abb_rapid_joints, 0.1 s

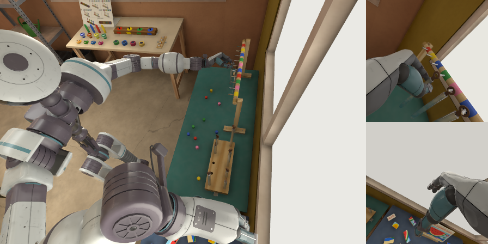R joints 112 49 -66 95 -105 96 -138, 710 -264 744, 0 0 -100, 100 0 0, 119, tips 21 -14 152, 30 130 154, 6 130 155. L joints -5 57 14 91 2 -27 137, 649 779 289, 93 -15 -35, -16 -99 0, 2, tips 22 -41 153, 24 -72 155, 9 -56 79. Torso joints 560. Base. Camera 717 -313 1253, -24 50 -83, 96 26 -13
T_ROB_R: MoveAbsJ [112.0,49.2,-66.2,94.9,-105.0,96.2,-138.4], vmax, fine, tool0;
T_ROB_R: g_MoveTo 119.0;
T_ROB_R: Set_thumb [21.3,-13.6,151.9];
T_ROB_R: Set_index [30.0,129.6,153.6];
T_ROB_R: Set_middle [5.7,130.3,154.5];
T_ROB_L: MoveAbsJ [-5.1,56.7,14.2,91.0,1.8,-26.6,136.7], vmax, fine, tool0;
T_ROB_L: g_MoveTo 2.4;
T_ROB_L: Set_thumb [22.1,-40.9,152.5];
T_ROB_L: Set_index [24.4,-71.9,154.8];
T_ROB_L: Set_middle [8.9,-55.5,78.6];
Set_torso [559.9];
Set_base [0.0,0.0,0.0];

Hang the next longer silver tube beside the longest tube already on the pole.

T_ROB_R: MoveAbsJ [112.0,49.1,-66.3,94.8,-105.0,96.1,-138.4], vmax, fine, tool0;
T_ROB_R: Set_thumb [21.2,-13.5,151.9];
T_ROB_L: MoveAbsJ [-2.4,55.3,13.2,90.3,1.0,-28.0,136.7], vmax, fine, tool0;
T_ROB_L: g_MoveTo 0.0;
T_ROB_L: Set_thumb [24.2,-50.1,149.9];
T_ROB_L: Set_index [26.0,-62.5,152.0];
T_ROB_L: Set_middle [8.9,-54.7,79.1];
Set_base [-0.1,0.1,0.0];
